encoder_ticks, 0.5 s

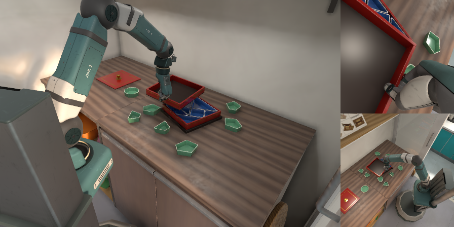R joints 19 29 97 61 109, 542 -140 123, 28 51 -82, -56 -60 -56, 0, tips 37 56 115, 21 57 126, 5 40 64. Torso joints 543. Base. Camera -333 -409 640, 81 20 -56, 25 -97 1
2267,2380,3155,2740,3289,0,37,56,115,21,57,126,5,40,64,543,0,0,2048

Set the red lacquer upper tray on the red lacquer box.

2346,2407,3130,2743,3380,0,24,73,105,21,46,122,5,40,64,544,0,0,2048
